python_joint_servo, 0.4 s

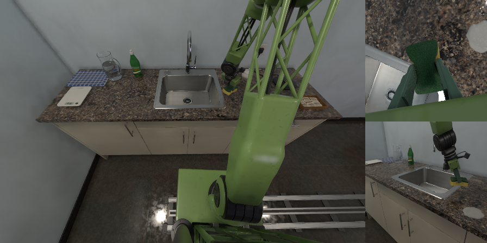R joints 4 30 125 -67 19 111, 739 -120 999, 27 -32 -91, -78 -63 -1, 39. Torso joints 657. Base. Camera 12 198 1569, 59 2 -81, 4 -100 0
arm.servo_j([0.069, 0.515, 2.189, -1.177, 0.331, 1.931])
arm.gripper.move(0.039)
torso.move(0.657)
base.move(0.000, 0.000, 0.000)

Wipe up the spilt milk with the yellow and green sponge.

arm.servo_j([0.067, 0.515, 2.189, -1.182, 0.334, 1.937])
arm.gripper.move(0.038)
base.move(-0.001, 0.006, -0.098)
